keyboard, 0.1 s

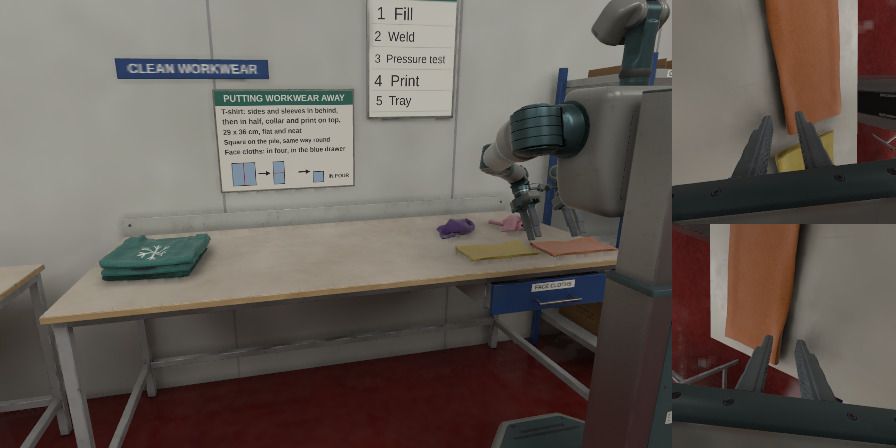R 963 450 1586, 11 84 -53, -17 54 82, 33. L 768 449 1544, 11 84 -52, 17 -54 -83, 33. Base. Camera 1285, 0 24 97, 100 2 0

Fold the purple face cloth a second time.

R> a1 r6 w4 i3 j1 z3 L> a1 r7 w5 i3 j1 z3
